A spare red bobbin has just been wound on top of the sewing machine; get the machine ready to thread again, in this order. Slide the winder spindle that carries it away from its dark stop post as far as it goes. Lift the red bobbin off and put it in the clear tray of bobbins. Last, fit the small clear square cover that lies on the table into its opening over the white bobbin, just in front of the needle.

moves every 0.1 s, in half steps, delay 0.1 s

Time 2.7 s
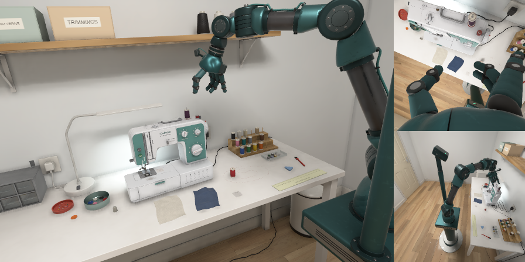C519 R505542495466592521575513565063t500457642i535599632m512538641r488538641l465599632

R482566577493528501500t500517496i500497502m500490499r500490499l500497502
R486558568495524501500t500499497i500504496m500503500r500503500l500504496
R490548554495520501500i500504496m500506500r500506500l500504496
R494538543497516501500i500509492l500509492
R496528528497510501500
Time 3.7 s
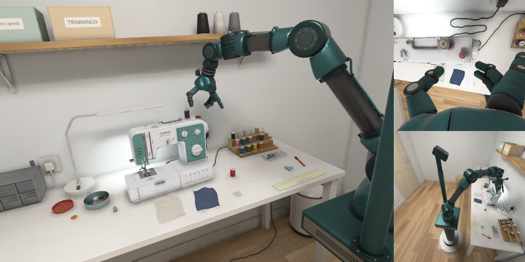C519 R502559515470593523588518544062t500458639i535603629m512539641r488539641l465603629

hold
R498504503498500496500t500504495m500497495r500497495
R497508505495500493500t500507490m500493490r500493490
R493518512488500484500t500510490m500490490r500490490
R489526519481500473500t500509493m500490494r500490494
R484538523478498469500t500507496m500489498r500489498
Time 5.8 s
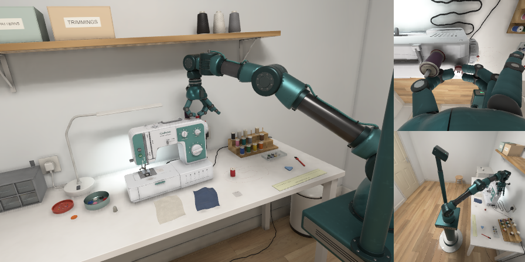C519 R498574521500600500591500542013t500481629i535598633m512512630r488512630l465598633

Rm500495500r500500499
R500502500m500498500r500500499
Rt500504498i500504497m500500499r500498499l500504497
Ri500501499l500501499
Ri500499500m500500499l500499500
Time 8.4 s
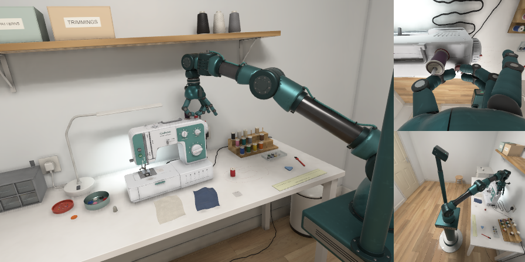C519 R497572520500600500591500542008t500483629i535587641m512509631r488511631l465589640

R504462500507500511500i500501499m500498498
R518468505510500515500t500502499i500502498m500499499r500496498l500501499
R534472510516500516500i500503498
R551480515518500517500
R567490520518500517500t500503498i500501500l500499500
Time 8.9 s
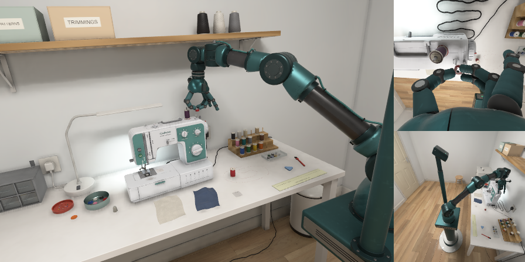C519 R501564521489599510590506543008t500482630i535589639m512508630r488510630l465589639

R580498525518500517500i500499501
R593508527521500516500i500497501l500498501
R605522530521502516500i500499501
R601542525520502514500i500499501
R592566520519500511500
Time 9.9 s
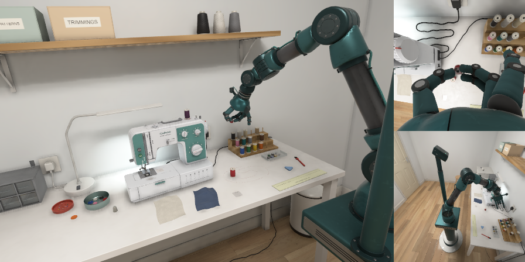C519 R545592533468586541588511545008t500482630i535588639m512508630r488510630l465587641

R586590515507504499500
R596574518501504494500
R605564521497504489500
R611554524494506487500
R612550525492506486500
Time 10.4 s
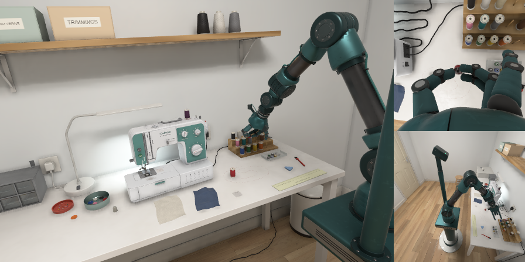C519 R571613537473586544590506543008t500482629i535587641m512508631r488510630l465586641

R617546525490506485500
R617546525490506485500
R610548526490506485500
R597546523489506487500
R574540519486504488500
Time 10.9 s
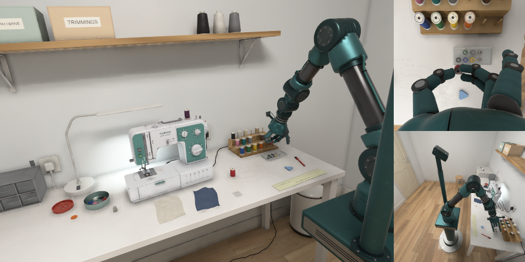C519 R601625544486592537593498538008t500482629i535587641m512508631r488510630l465586641

R552534518485502489500
R525524512488502493500
R511514509491502495500i500501499r500497499l500501499
R502506504
Ri500502499l500502499
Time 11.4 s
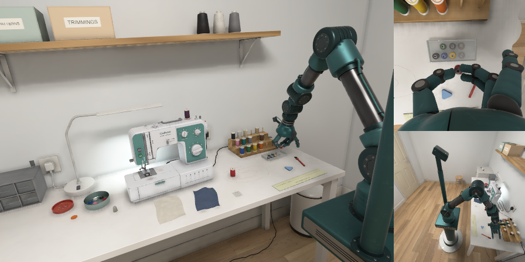C519 R611632547493596527593496536008t500482629i535587641m512508631r488510631l465587641

Rt500503498i500502499l500502499
R500500500
hold
R502504504496500500500m500499499
R504508509494500499500i500499500l500499500
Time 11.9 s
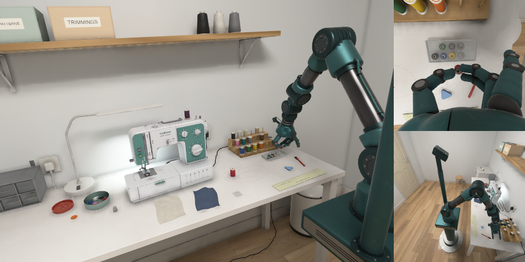C519 R611633547494596527593496536008t500482629i535589640m512508631r488510631l465589640

R506516517488500498500
R507522527481498496500l500499501
R510530535476498493500
R512534539474500492500
R512532532478500494500i500499501l500499501
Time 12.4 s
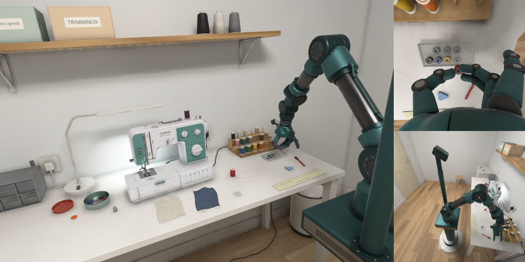C519 R613638553497599511593498537008t500482629i535587640m512508631r488510631l465588640

R508530526483500497500
R504524516489500499500l500501499
R501522505
R502518501
R500516500l500499500
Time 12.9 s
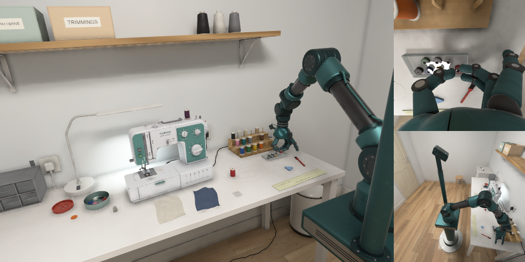C519 R615645558500600500593500537008t500482629i535587641m512508631r488510631l465588640

R500510500
R500506500
R500502500t500501499r500499499l500501500
R500502500498500499500t500499500m500500499r500500499
Rm500501500r500501500
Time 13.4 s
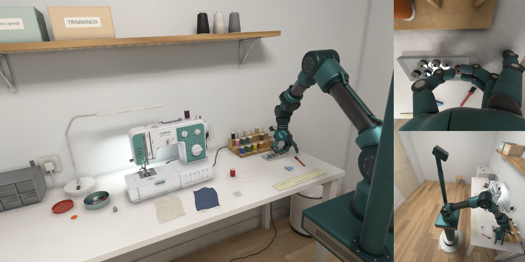C519 R615647558499600500593500537009t500482629i535587641m512508631r488510631l465588640

Rt500498500
Rm500502500r500502500
Rt500496501m500503500r500503500
Rt500494501m500504500r500504500
Rt500494501
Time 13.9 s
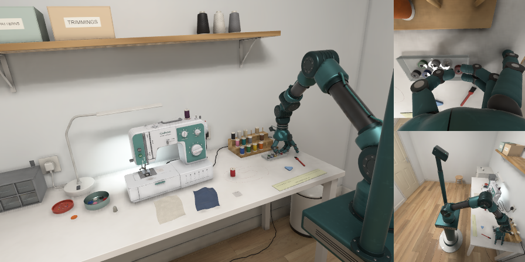C519 R615647558500600499593500537012t500481628i535587641m512511631r488512630l465588640

Rt500494501r500503500
hold
Rt500496501r500502501
Rr500502501
Rt500498501
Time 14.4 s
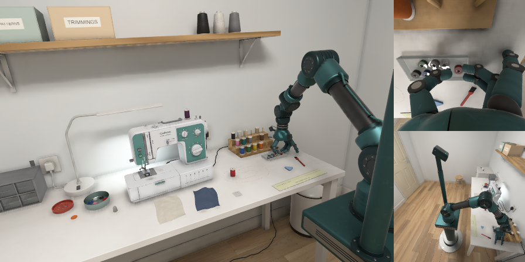C519 R615647558500600499593500537019t500476628i535587641m512513631r488515630l465588640

R500502500
Rt500500501
hold
hold
R500498500t500501501
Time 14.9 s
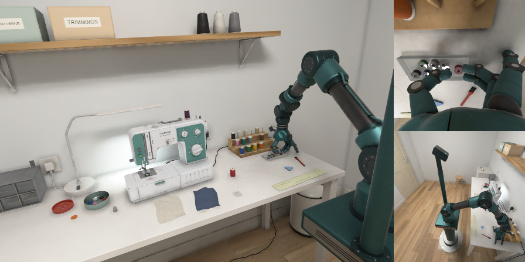C519 R615647558500600499593500537020t500475629i535587641m512513631r488515630l465588640

R500492500r500501501
R498478496502496501500t500502501i500501499l500501499
R493466492506492501500t500502500i500508495m500505500r500502500l500508495
R484458479514484503500t500499499i500512492m500508500r500505499l500510492
R473454466519472506500t500495499i500512491m500511500r500508499l500510492
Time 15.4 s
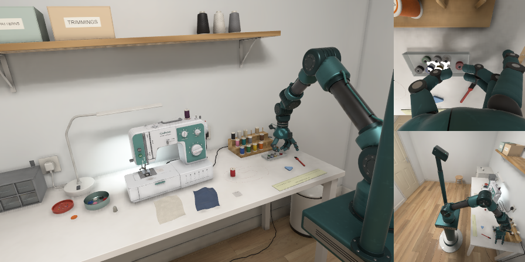C519 R614642557499600503591500541021t500477630i535590639m512515631r488517631l465592638

R460454449529460505500t500491500i500509493m500512500r500510500l500507494
R451456437538450506500t500491499m500510500r500510500l500508493
R447458431542446503500t500494499i500504497m500507500
R446458430545444498500l500504496
R442466428541440493500t500498501l500504496
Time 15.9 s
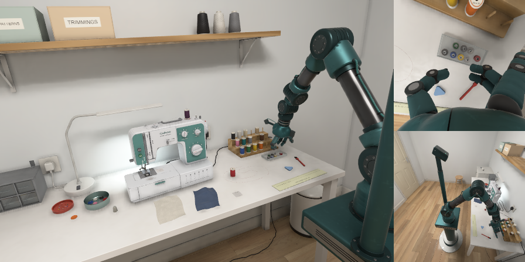C519 R602630542488594532567484573041t500469628i535602630m512529631r488529631l465600632

R439470426533436487500t500499501
R437478425525430480500l500502498
R435484424519424474500
R433488423516420472500
R433490423516420472500
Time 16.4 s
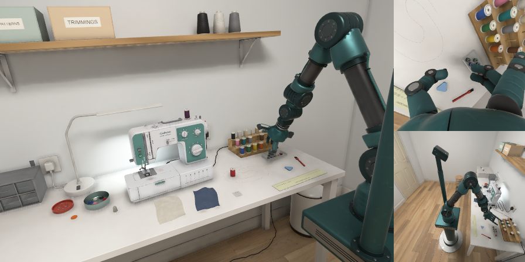C519 R585623522477587544505456590043t500468628i535602630m512530631r488530631l465598633

R433492423514422471500l500505496
R434496421512420467500
R433502423508420466500l500503498
R432510425504422465500l500503497
R433512427501422466500
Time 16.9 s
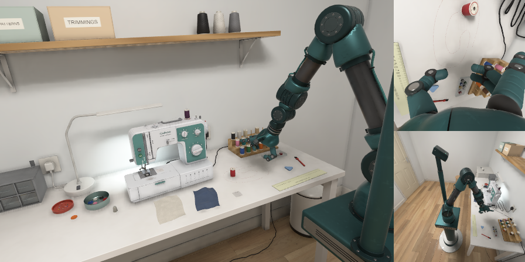C519 R567622501474590535433457561043t500468629i535602630m512530631r488530631l465601631

R437514429499422469500
R435514428496422470500
R437516429495422472500
R441518434493432475500
R445522439491442479500
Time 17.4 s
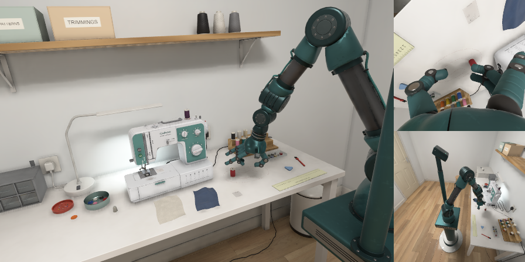C519 R551626484480596519402479505043t500468629i535602630m512530631r488530631l465602629

R454526448490456481500
R460528452488468481500
R466528458489476482500
R471526465490480485500
R480520475493486489500
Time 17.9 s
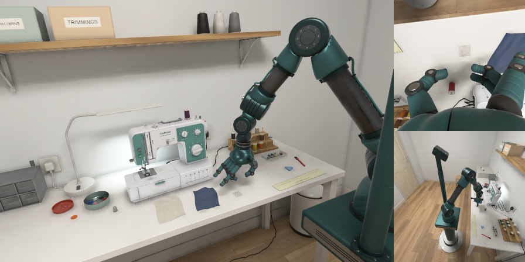C519 R539634468496600503406497466043t500468629i535602630m512530631r488530631l465602629

R487512486494492494500
R493506492497496498500
hold
hold
hold
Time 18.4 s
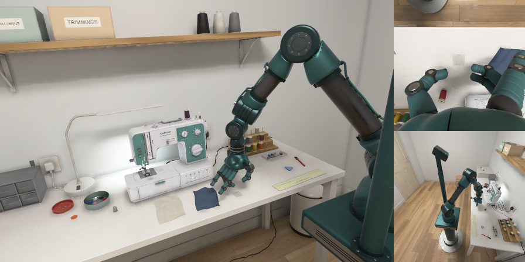C519 R536636465500600500408500461043t500468629i535602630m512530631r488530631l465602629

R499504502
R499512502
R499524502
R499536502500502500500
R498542503
R498540503502502501500
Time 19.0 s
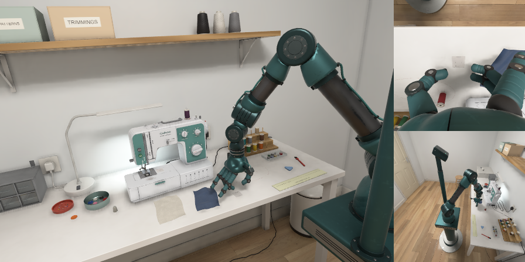C519 R536641466500600499408500461043t500468629i535602630m512530631r488530631l465602629

R499536502
R500528500
R500520500
R500512500
R500508500
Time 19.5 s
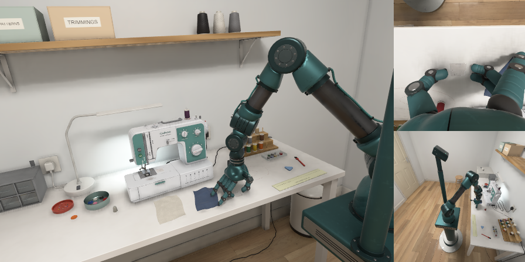C519 R536650466499600500408499462043t500468629i535602630m512530631r488530631l465602629

hold
R500502500
Rt500503500m500498500r500498500
Rt500506500m500495500r500495500
hold
Rm500495500r500495500
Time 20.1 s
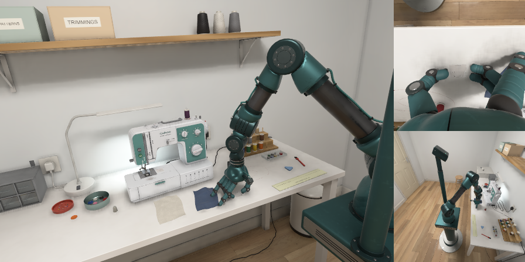C519 R536650466499600500408499462037t500471629i535602630m512526631r488526631l465602629

Rm500495500r500495500
Rt500503500m500495500r500495500
Rm500495500r500495500
Rt500503500m500495500r500495500
Rt500504499m500495500r500495500
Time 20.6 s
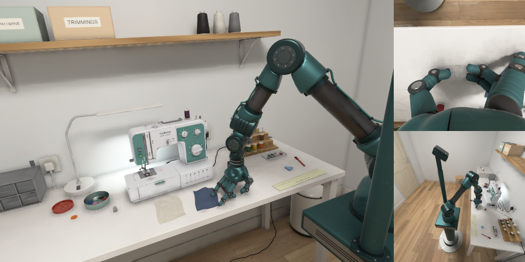C519 R536650466499600500408500462027t500474629i535602630m512520631r488520631l465602629

Rt500504499m500495500r500495500
Rt500501499m500498499r500498499
Rt500504498i500498502m500496498r500496498l500495504
Ri500495505l500494505
Rt500505498i500493506l500494505
Ri500493506l500494505
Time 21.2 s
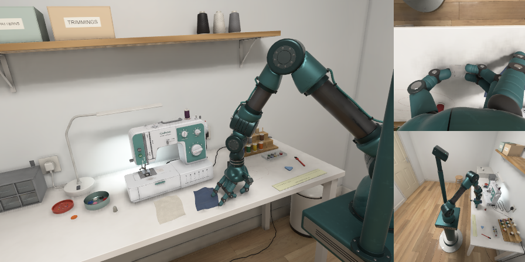C519 R536650466499600500408499462026t500474629i535599632m512519631r488519631l465599632

R502502501
Ri500494505l500494505
hold
Ri500494504l500494505
R503502499
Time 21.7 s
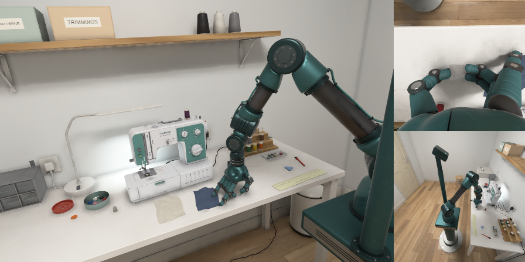C519 R536650466498600500408498462026t500474629i535595636m512518631r488518631l465597634

R503498499
R500492500
R496482500504500498500
R481466496505500503500
R467450493506500510500
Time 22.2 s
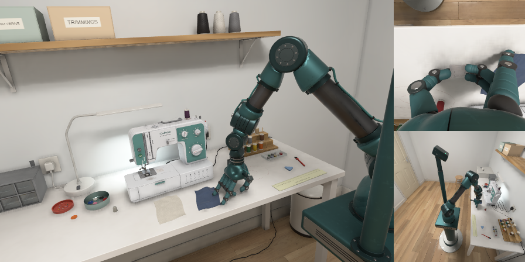C519 R534646466497600501408498462026t500474629i535587641m512518631r488518631l465592638

R449438489508500518500
R431432488511498525500
R411434486512498528500
R400440486510498531500
R389448485511498534500
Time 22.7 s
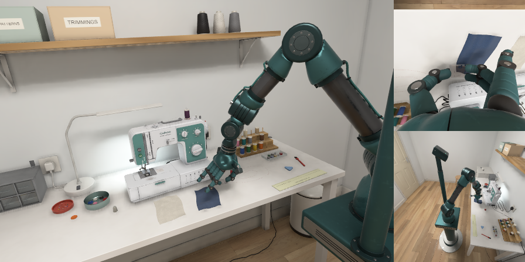C519 R514629463476596510410482460026t500474629i535586642m512518631r488518631l465592638

R382456488511498534500
R380468492508498530500
R377476497507498525500
R373488501504498516500
R373500506501498510500
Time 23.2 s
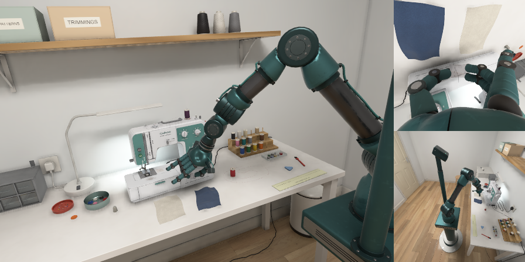C519 R481620461454587516417464457026t500474629i535586642m512518631r488518631l465592638

R376508508503498502500
R389510508507500495500
R405512508516502484500
R423512507522506473500
R441510503526508471500
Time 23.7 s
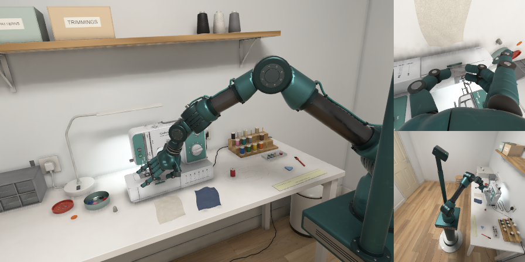C519 R454623464463590525414477455026t500474629i535586642m512518631r488518631l465592638

R458510501526510471500
R472508500520508477500
R485506498513506485500
hold
hold
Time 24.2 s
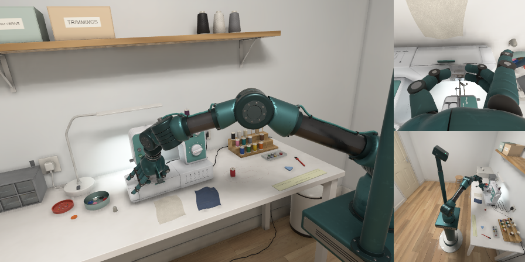C519 R447624464481590540409499458026t500474629i535586642m512518631r488518631l465592638

hold
R500502500501500498500
hold
hold
hold
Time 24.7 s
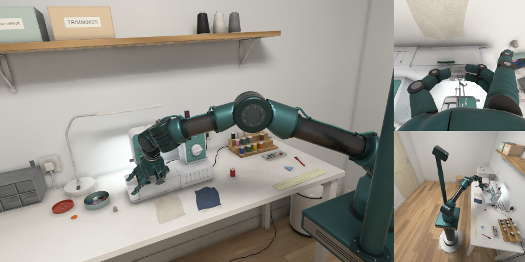C519 R447624464482590540409500458026t500474629i535586642m512518631r488518631l465592638

hold
R498500503
R494500510
R491504520
R487506527
R484506532
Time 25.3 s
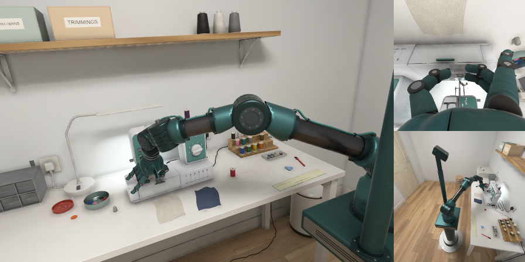C519 R446625467482590540409500458026t500474629i535586642m512518631r488518631l465592638

R484506532499498502500
R487510527
R491510520
R492512509
R495508504
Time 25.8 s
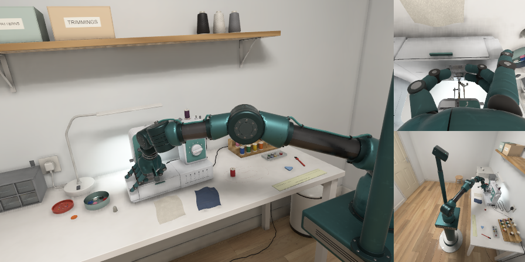C519 R442627474481590539409499458026t500474629i535586642m512518631r488518631l465592638

R497508501
R500504500t500504498i500504497m500497499r500497499
Rt500501500i500501499m500499500r500499500
Rt500499500i500501500m500501500r500501500
hold
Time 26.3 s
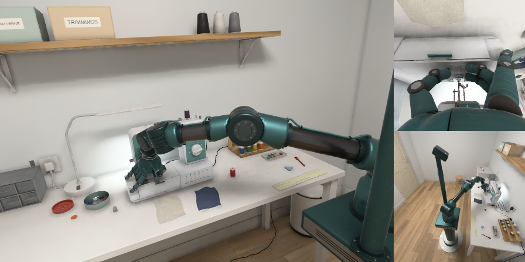C519 R442628474481590540409499458026t500474629i535584643m512519631r488518631l465592638

Rt500498500m500502500r500502500
Rt500497500i500507495m500505500r500505500l500504497
Ri500510493m500505500r500505500l500506496
Rt500500499i500513491
Rl500505496
